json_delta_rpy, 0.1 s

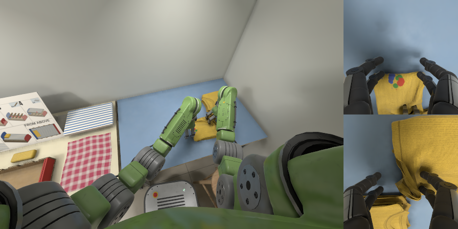R 507 -372 806, 1 -5 -100, -11 99 -5, 84, tips 18 -50 147, 18 50 147, -18 50 146, -18 -50 146. L 446 -154 821, 0 0 -100, 99 10 0, 78, tips 18 49 147, 18 -45 147, -18 -46 147, -18 47 147. Base. Head -8 56. Camera 104 -12 1534, 55 -8 -83, -14 -99 0

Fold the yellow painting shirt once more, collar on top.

{"right": {"grip": 0.68}, "left": {"position": {"x": 0.1, "y": -6.9, "z": 3.8}, "grip": 0.65, "index": {"index_x": 0.0, "index_y": 2.1, "index_z": 0.0}, "middle": {"middle_x": 0.0, "middle_y": 2.7, "middle_z": -1.0}, "ring": {"ring_x": 0.0, "ring_y": -3.7, "ring_z": 0.0}}}
